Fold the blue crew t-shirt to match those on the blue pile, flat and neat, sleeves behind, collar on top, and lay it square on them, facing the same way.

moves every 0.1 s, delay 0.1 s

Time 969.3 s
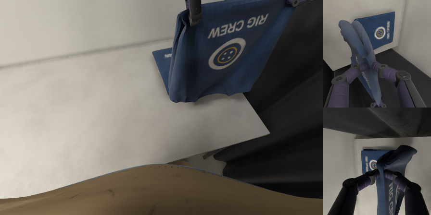C561 R574532345498588547521547414001t500500644i500518645e605480268 L514532328522583551479453586002t500497643i500479645e448471266 E500560

hold
hold
hold
hold
hold
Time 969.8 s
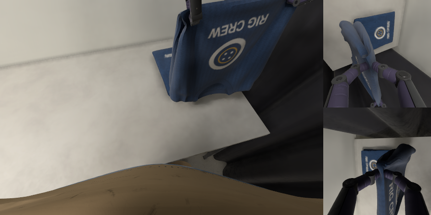C561 R574532345498588547521547414001t500500644i500518645e605480268 L514532328522583551479453586002t500497643i500479645e448471266 E500560

hold
E490497
E466489
E437479
E418473
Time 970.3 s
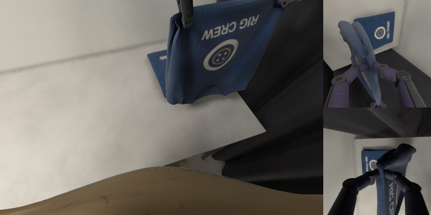C559 R566533349494588547526547416001t500500644i500518645e602480275 L508533329519583553473453584002t500497643i500479645e446471262 E496559

E420474
E443482
hold
hold
hold
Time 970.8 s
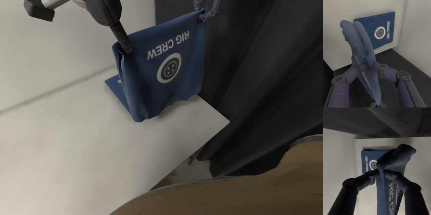C553 R525535362480588543552547428001t500500644i500518645e583482303 L476535325501583556448453571002t500497643i500479645e439473242 E477553

hold
hold
hold
hold
hold
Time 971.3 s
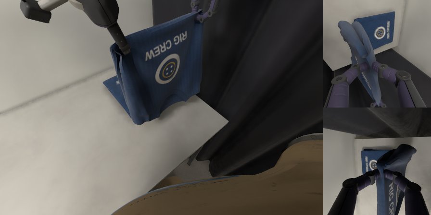C553 R524535362479588543552547429001t500500644i500518645e583482304 L476535324501583556447453571002t500497643i500479645e439473241 E477553

hold
hold
hold
hold
hold
hold
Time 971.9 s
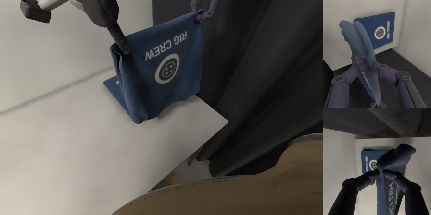C553 R524535362479588543552547429001t500500644i500518645e583482304 L476535324501583556447453571002t500497643i500479645e439473241 E477553

hold
hold
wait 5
R499501498 L499502498
R497504498 L498505497
R496506498 L497506497
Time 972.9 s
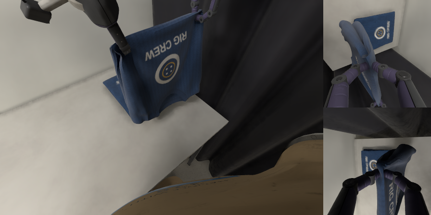C553 R524535362479588543552547429001t500500644i500518645e583482304 L476535324501583556447453571002t500497643i500479645e438473242 E477553

R496506497 L496506497
R496507497500499500500 L496507497
R496507497 L496508496
R496508498 L496508496500499500500
R496508497 L496508496
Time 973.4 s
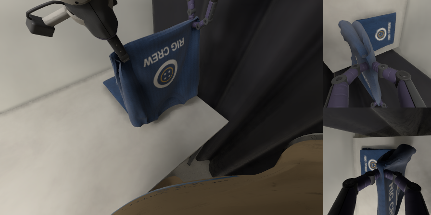C553 R522540362479588542553547429001t500500644i500518645e583484306 L474540324501583556447453571002t500497643i500479645e436474243 E477553

R496509497500499500500 L496508497
R496509497 L496509497
R495509497 L495510497
R495509497 L495511496
R494510499500499500500 L495510498
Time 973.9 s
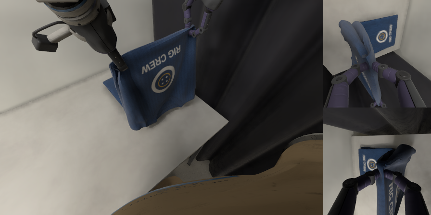C553 R520545362479588542554547430001t500500644i500518645e583486308 L473545323500583556447453570002t500497643i500479645e434475244 E477553

R494510502 L494509500
R493508505 L493508504
R492506507 L492507507
R492506508 L491507509
R492507509 L491507509
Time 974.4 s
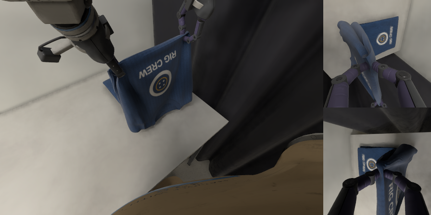C553 R517550363478588542554546430001t500500644i500518645e580488311 L470550324500583556446453570002t500497643i500479645e431477247 E477553

R492506509 L491506509
R492506509 L492506508
R491506508 L492507508
R491507508 L492507508
R492507508 L492507508
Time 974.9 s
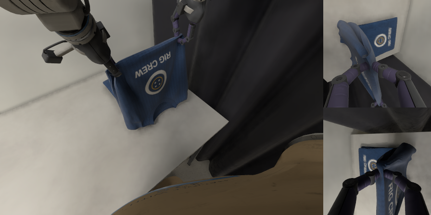C553 R513555369478588542554546430001t500500644i500518645e575491314 L465555330500583556446453570002t500497643i500479645e430480251 E477553

R493507508 L492508508e500506507
R493507508501500501500 L492508508501499500500
R493508508 L493508508
R493508508 L493509507
R493508507 L493509507
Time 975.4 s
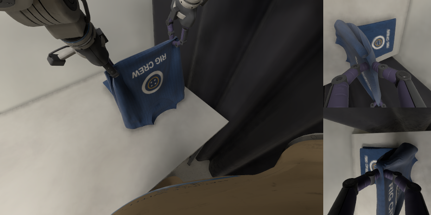C553 R509560375478588542554547430001t500500644i500518645e571494317 L461560336500583556446453570002t500497643i500479645e429483254 E477553

R493508507 L493507507
R494508506 L493507506
R494506506501500501500 L494507506
R494506506 L494507506501500501500
R495506505 L494507506
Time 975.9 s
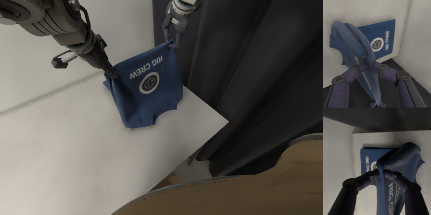C553 R506565379477588542554547430001t500500644i500518645e567497320 L458565340500583556446453570002t500497643i500479645e428487258 E477553

R495506505501500500500 L494506505
R495506505 L495506505
R495505504 L495505504
R495505504 L496505504501501500500
R496503503 L496504503
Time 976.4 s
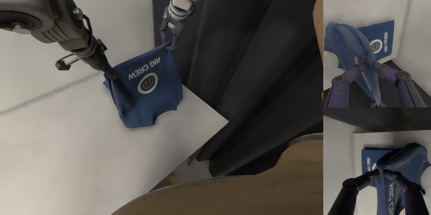C553 R503569383477587543554548431001t500500644i500518644e564500321 L455569344499583556446452569002t500497643i500479645e428490260 E477553

R498501501 L497501501
hold
hold
hold
hold
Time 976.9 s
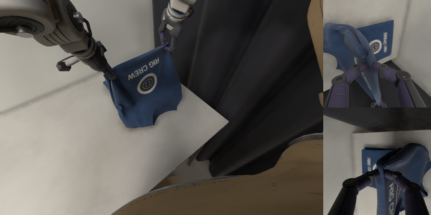C553 R502571384477587543554548431001t500500644i500518645e562501322 L455571345499582557447451569002t500497643i500479645e427492261 E477553

hold
hold
R500498498
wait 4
R502494495 L501495495
R504490492 L504491492
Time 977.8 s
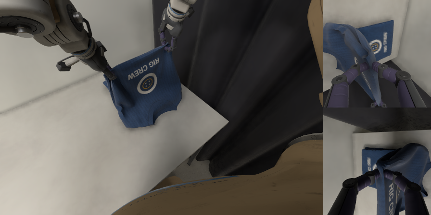C553 R503571384477587543554548431001t500500644i500518645e562501322 L455571345499582557447451569002t500497643i500479645e427492261 E477553

R506488490e504492495 L505488491
R506487490 L506487490
R506487489 L506487489499500499500
R506486489 L506486489
R507485489 L506486488
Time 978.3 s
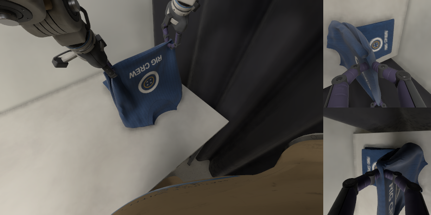C553 R506564380477587543554549431001t500500644i500518645e566496319 L458565341500582557446452569002t500497643i500479645e427488258 E477553

R508485488499501499500 L508485488
R508484487 L508484487
R508483486 L508483486e506490491
R508483486 L508483486499500500500e506490491
R509482486 L509482486e505491491
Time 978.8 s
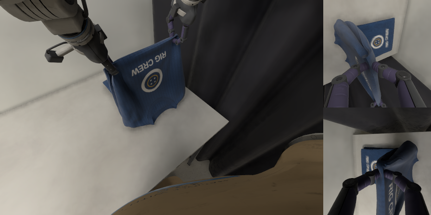C553 R510557374478588543554548430001t500500644i500518645e571492316 L462557335500583556446452570002t500497643i500479645e429483253 E477553

R508480487 L508481487e504492491
R506476488 L506477488e504491489
R505473489 L505474489
R504472489 L504471490
R503471489499500500500 L503471490
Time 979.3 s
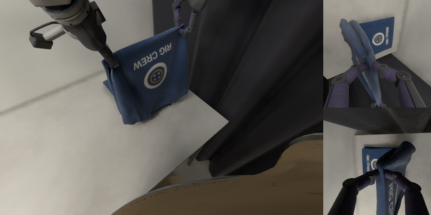C553 R513547369478587543554548430001t500500644i500518645e576487311 L466547330500583556446453570002t500497643i500479645e431477247 E477553

R501474488 L500474489
R494483482499502501500 L491484487499502501500
R487493476499503502500e494490491 L480493485499504501500
R483498473498504502500e493489490 L475498483499504502500
R483499473498504502500e493492493 L475499483499504502500
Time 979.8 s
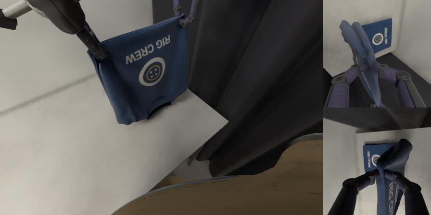C553 R511537360477588542551548428001t500500644i500518645e575481306 L461537323501583555449453572002t500497643i500479645e427473241 E477553

R484499473498504503500 L477499483498504502500
R485499474498503503500 L478499484498504502500
R485499475498503502500 L478498485498503502500
R485499476498503502500 L479498485499503502500
R484498476498503503500 L479499485499503502500e480503492
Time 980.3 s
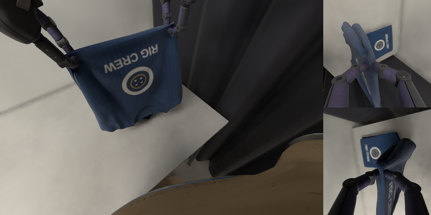C553 R503538347476588541544547424001t500500644i500518645e572478303 L450537316501585553456453576002t500497642i500479645e416471234 E477553

R485498477499503503500 L480499486499503502500
R487499478499503502500 L482499488498504502500
R488499479498502502500 L483499488498503502500
R488498481498502502500 L484499488499503502500e485505494
R489499482499502502500 L486498489499503502500e483507496
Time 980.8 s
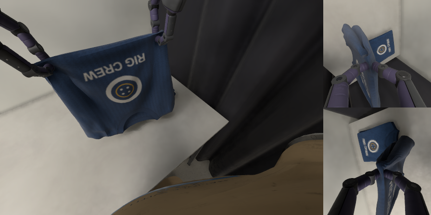C553 R496537336475588540538547420001t500500644i500518645e567476301 L440538309502586551462453580002t500497642i500479645e407472228 E477553

R490499483499502502500 L487499490
R492498485499502502500 L488499491499502501500
R495498490 L493498494
L498498497
hold
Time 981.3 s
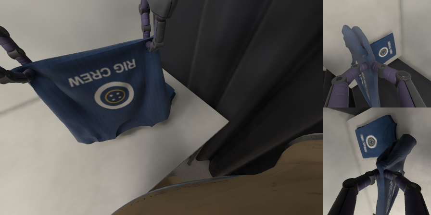C553 R491537330474588540534547419001t500500644i500518644e564475299 L434537306502586550466453582002t500497642i500479645e400475225 E477553

R502499500
hold
hold
R501499499 L502498499
R502499499 L503498499
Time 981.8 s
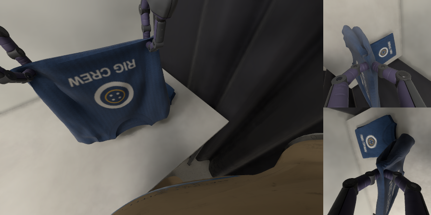C553 R491537330474588540534547419001t500500644i500518644e564475299 L434537306502586550466453582002t500497642i500479645e400475225 E477553

hold
L501499499
hold
hold
hold
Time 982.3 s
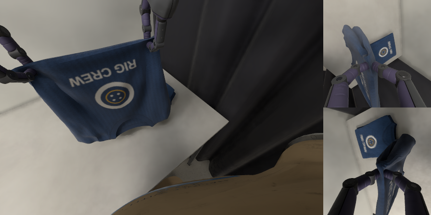C553 R492537330474588540534547419001t500500644i500518644e564475299 L435537306502586550466453582002t500497642i500479645e401474225 E477553

hold
hold
B496501502
B487504507
B476507514
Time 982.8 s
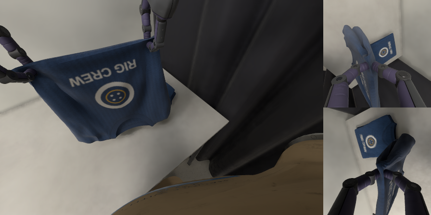C553 R492538330474588540534547419001t500500644i500518644e564475299 L435538306502587550466454582002t500497642i500479645e401474225 E477553

B464509520
B454512525
B447514529
B441516533
B437516535
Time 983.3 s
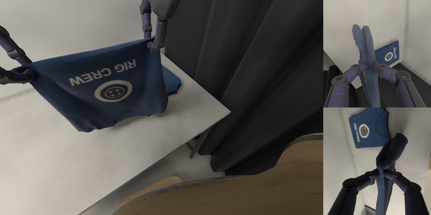C553 R492537329474588540534547419001t500500644i500518645e565475301 L435537305502586550466453582002t500497642i500479645e400474229 E477553

B435517536
B439516534
B441516532
B450513528
B457511524
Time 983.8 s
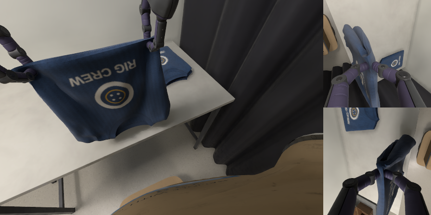C553 R491537330474588540534547419001t500500644i500518645e565475303 L434537306502586550466453582002t500497642i500479645e400474230 E477553

B468509518
B479506511
B491503505
hold
hold
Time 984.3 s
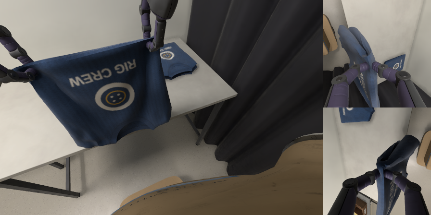C553 R491537330474588540534547419001t500500644i500518645e564475301 L434537307502586550466453582002t500497642i500479645e400475227 E477553

hold
hold
hold
hold
hold
